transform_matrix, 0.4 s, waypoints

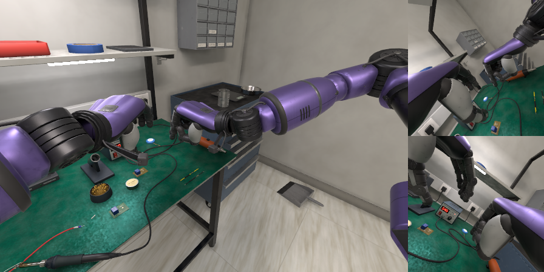R 896 -385 109, 61 6 -79, 79 2 61, 0, tips 37 78 140, 30 84 218, 11 76 130, -17 70 116, -39 68 105. L 881 -230 170, 37 -43 -82, -48 67 -56, 96, tips 27 -21 218, 37 -143 219, 7 -143 219, -22 -144 213, -48 -147 191. Camera 356 58 502, 56 -67 -49, -75 -66 4
right matrix: -0.055 0.790 0.611 0.896 0.998 0.020 0.064 -0.385 0.038 0.613 -0.789 0.109; gripper: 0.000; thumb: 0.037 0.078 0.140; index: 0.030 0.084 0.218; middle: 0.011 0.076 0.130; ring: -0.017 0.070 0.116; little: -0.039 0.068 0.105
left matrix: -0.793 -0.483 0.372 0.881 -0.608 0.669 -0.427 -0.230 -0.043 -0.565 -0.824 0.170; gripper: 0.096; thumb: 0.027 -0.021 0.218; index: 0.037 -0.143 0.219; middle: 0.007 -0.143 0.219; ring: -0.022 -0.144 0.213; little: -0.048 -0.147 0.191

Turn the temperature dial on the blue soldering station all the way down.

right matrix: -0.123 0.752 0.648 0.949 0.992 0.081 0.095 -0.325 0.019 0.654 -0.756 0.099; index: 0.030 0.085 0.218; ring: -0.018 0.070 0.116; little: -0.038 0.068 0.105
left matrix: -0.758 -0.531 0.378 0.887 -0.650 0.656 -0.382 -0.131 -0.045 -0.536 -0.843 0.160; gripper: 0.095
